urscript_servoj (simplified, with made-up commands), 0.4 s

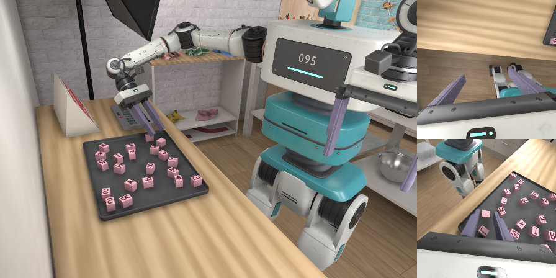R joints 67 84 -87 79 -48 91 -120, 325 -421 59, -20 68 -71, 96 29 0, 40. L joints 104 63 -70 132 118 -109 77, 290 241 255, 0 0 -100, 4 -100 0, 128. Torso joints 389. Base. Camera 810 375 530, -60 -64 -48, -75 66 6
right: servoj([1.1683, 1.4656, -1.5149, 1.3725, -0.8311, 1.5848, -2.0943])
right: rq_move(175)
left: servoj([1.8190, 1.0971, -1.2241, 2.3116, 2.0559, -1.8966, 1.3520])
left: rq_move(0)
set_torso([0.389])
set_base([0.000, 0.000, 0.0000])

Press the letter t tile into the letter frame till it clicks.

right: servoj([1.1045, 1.4362, -1.5407, 1.3767, -0.8268, 1.4997, -2.1266])
set_base([0.000, 0.000, 0.0001])
